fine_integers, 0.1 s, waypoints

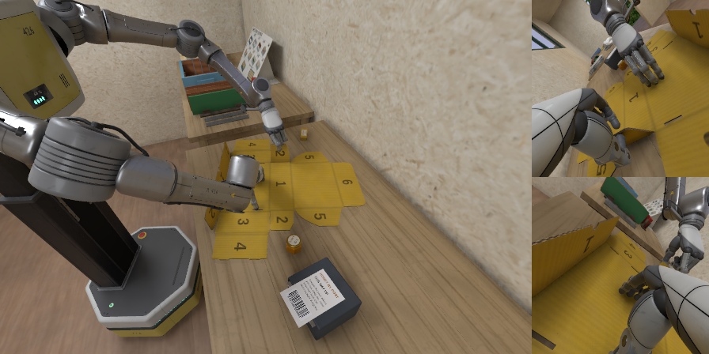R 647 -54 14, 11 5 -99, 2 100 5, 104, tips 9 -11 132, 25 108 136, 6 113 135, -11 113 131. L 736 146 58, 25 -11 -96, -23 96 -17, 2, tips 19 -44 116, 17 -77 124, 6 -47 80, -11 -43 72. Base. Camera 719 -642 614, -4 74 -67, 100 0 -6
64656,-5425,1438,306,30339,714,10370,870,-1089,13210,2456,10832,13573,607,11306,13501,-1136,11319,13131,73595,14554,5807,-3688,28710,-2085,220,1905,-4361,11641,1723,-7734,12350,621,-4667,8022,-1106,-4343,7175,0,0,0

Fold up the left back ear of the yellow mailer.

64414,-5658,-549,147,30381,625,9104,964,-468,13425,2737,9769,13783,707,11306,13501,-1140,11305,13136,73595,14554,5607,-3713,28712,-2129,900,1805,-3561,11941,1706,-7766,12352,639,-4753,8074,-1110,-4383,7148,9,104,9
